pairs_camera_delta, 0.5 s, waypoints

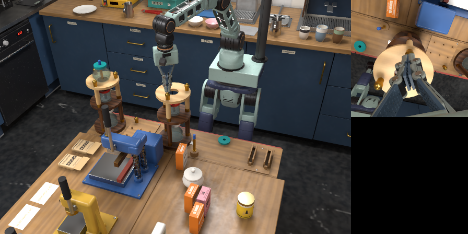R -35 -127 1549, 3 80 60, -99 12 -11, 0. Base. Camera 1172, -3 -80 -60

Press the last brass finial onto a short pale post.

position x=-21 y=-34 z=+12 rotation rx=-0.3 ry=+0.0 rz=+0.1 grip=+38 | base forward=+0 left=+0 turn_left=+0.0
